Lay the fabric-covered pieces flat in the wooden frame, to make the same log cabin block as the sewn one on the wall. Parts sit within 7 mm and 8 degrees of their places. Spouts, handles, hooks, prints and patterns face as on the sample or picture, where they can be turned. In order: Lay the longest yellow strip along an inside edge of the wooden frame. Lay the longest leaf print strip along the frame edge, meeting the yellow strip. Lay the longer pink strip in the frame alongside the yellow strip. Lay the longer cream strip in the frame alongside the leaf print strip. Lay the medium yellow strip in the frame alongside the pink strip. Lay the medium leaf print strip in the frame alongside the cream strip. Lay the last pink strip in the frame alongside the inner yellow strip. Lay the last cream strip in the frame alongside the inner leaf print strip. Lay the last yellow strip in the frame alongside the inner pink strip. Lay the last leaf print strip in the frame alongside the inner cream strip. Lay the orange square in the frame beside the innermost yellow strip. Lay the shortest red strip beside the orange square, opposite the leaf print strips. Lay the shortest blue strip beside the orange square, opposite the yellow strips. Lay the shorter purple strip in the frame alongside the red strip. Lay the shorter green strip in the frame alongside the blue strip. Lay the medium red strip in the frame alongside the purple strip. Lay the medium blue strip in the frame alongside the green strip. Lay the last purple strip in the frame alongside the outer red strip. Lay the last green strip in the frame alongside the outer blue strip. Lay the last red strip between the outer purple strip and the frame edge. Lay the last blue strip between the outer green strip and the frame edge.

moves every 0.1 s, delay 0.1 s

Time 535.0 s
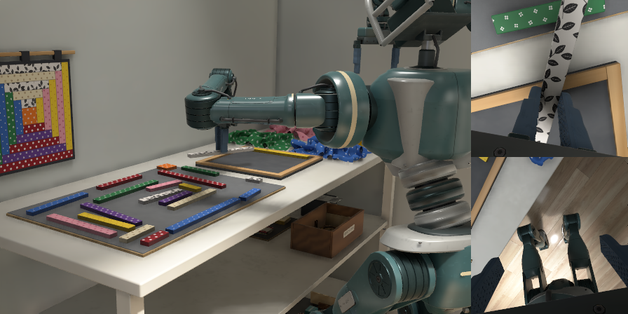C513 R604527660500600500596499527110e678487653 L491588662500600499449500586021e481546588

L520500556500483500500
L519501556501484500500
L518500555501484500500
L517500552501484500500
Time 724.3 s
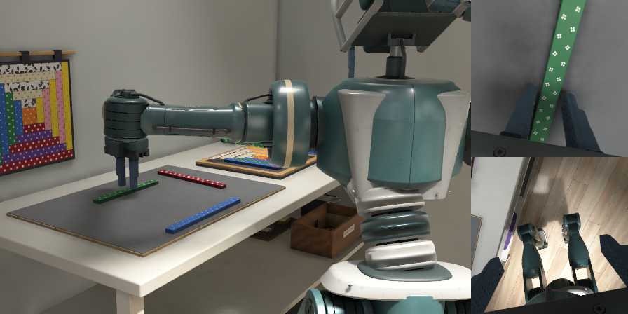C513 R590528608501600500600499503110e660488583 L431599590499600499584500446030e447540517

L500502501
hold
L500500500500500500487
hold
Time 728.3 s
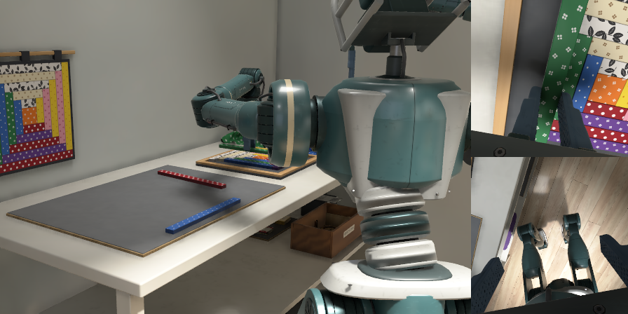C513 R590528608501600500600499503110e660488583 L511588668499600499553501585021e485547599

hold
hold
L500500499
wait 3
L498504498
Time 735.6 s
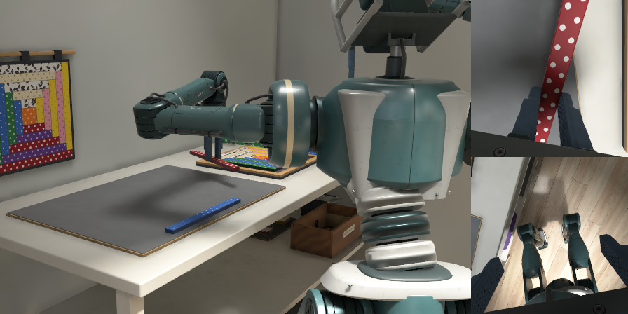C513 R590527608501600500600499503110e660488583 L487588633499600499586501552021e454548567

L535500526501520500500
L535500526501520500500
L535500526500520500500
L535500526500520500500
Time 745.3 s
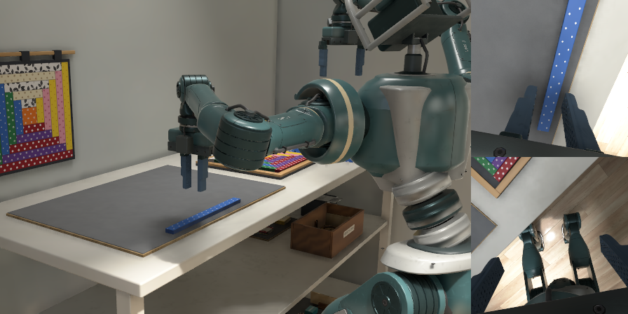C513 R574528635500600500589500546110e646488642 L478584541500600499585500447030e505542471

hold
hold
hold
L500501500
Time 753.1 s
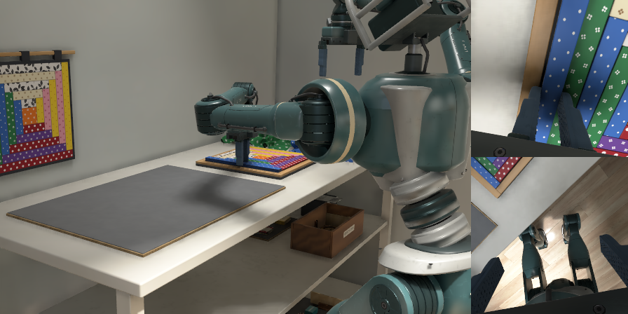C513 R574527635500600501589499545110e647488642 L506599660500600498554502584021e487550588

L498500502
L498500501501500501500
L499500501501500502500
hold
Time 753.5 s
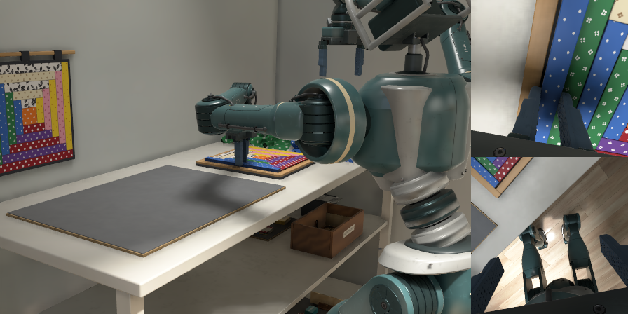C513 R574527635500600500589499545110e647488642 L505599660500600498554502584021e487550588

hold
hold
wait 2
L501500500501500500510
L501500500500500500505
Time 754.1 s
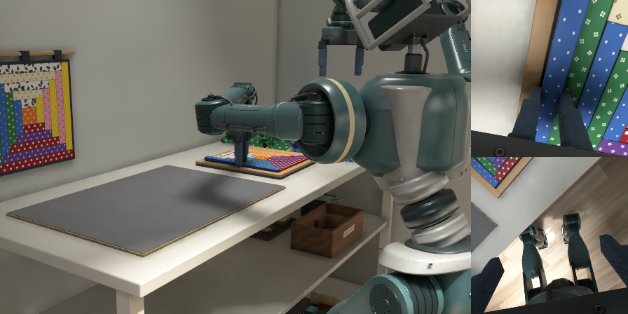C513 R573528635500600500589499545110e647488642 L505599660498600499554502584021e487549588

L500500500500500500500
hold
hold
hold
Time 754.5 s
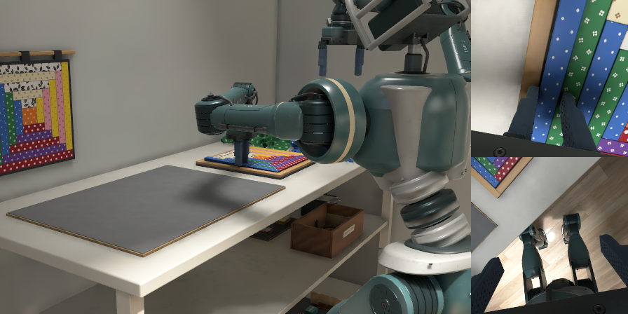C513 R574528635500600500589499545110e647488642 L505599661498600499554502584026e487550588

hold
L499500499
L499500499500499500492
hold
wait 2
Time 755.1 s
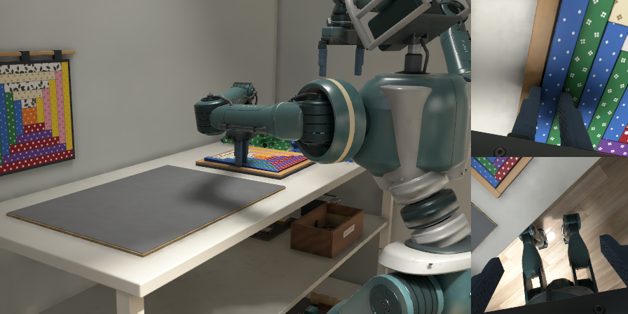C513 R573528635500600500589499545110e647488642 L505599660498600499553502585021e487550588

hold
L501501500500500500496
L501501499
L502501499
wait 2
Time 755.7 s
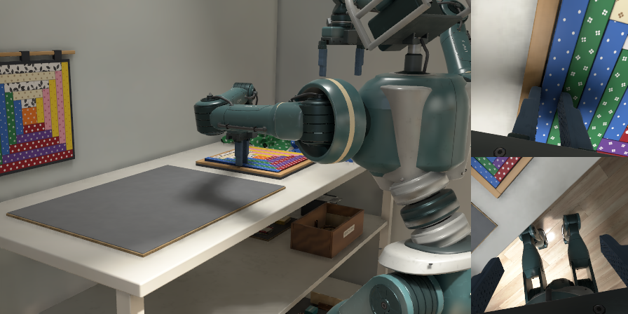C513 R573528635500600500589499545110e647488642 L505599660498600499553502585021e487550588

L500500500500500500510
L500500500500500500505
hold
hold
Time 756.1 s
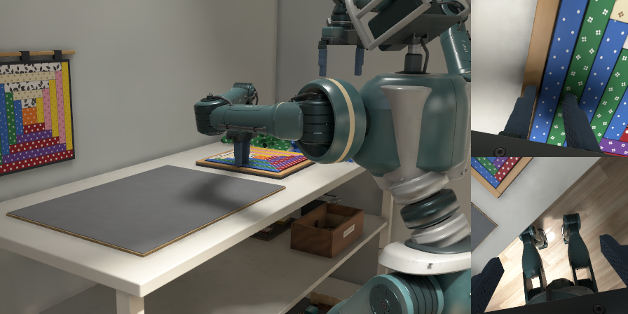C513 R574528635500600500589499545110e647488642 L506599660498600499553502585027e487550588

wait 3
L500493500500500500540
L500485499500500500540
L499474498500500500540
L495466494500500500540
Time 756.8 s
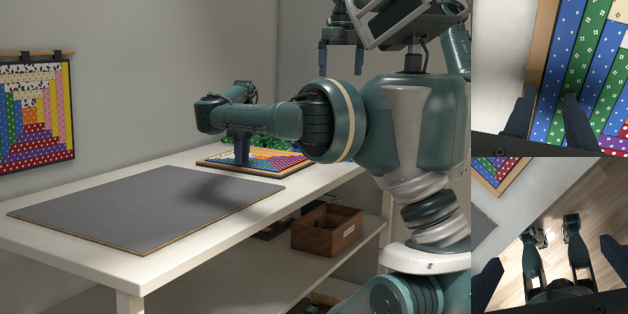C513 R574528635500600500589499545110e647488642 L506595660498600499553502585040e486547588

L488463485500500500540
L480466475500500500536
L474475467500500499500
L471483463
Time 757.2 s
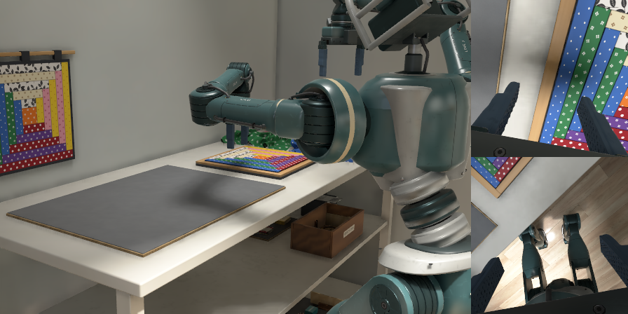C513 R574528635500600500589499545110e647488642 L501582654498600499553501585071e483542583

L471488463
L472491465500500500500e484496463
L477494472
L484496480500500499500
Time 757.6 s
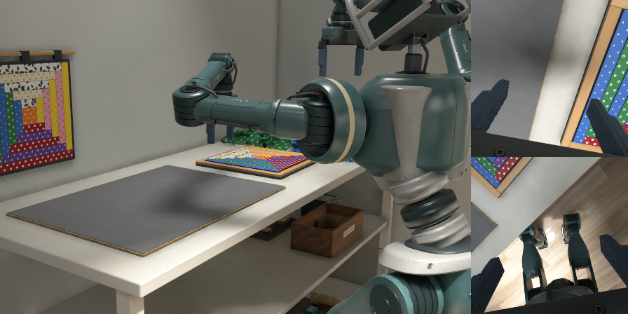C513 R574527635500600500589500545110e647488642 L487576638499600500553500585089e473540565

L492498490
L497499496
hold
hold
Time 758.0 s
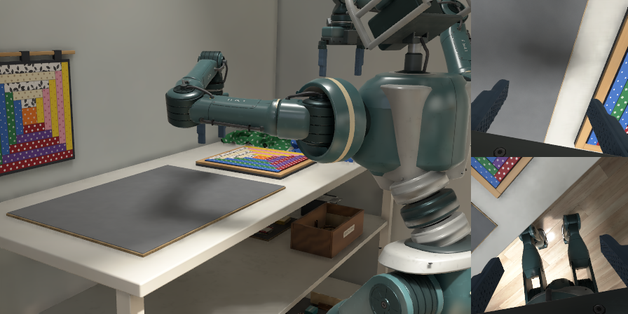C513 R574528635500600500589499545110e647488642 L484575634500600500553500585089e472540563

hold
hold
hold
hold
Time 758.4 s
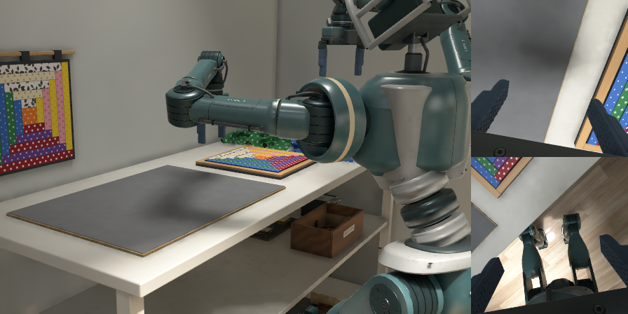C513 R574528635500600500589499545110e647488642 L484575634500600500553500585089e472540563

hold
hold
hold
hold
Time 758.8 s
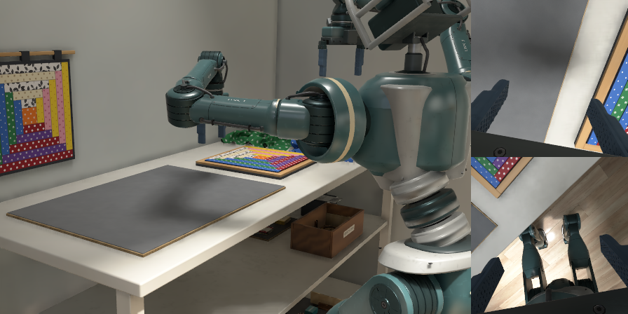C513 R574528635500600500589499545110e647488642 L484575634500600500553500585089e472540563

done
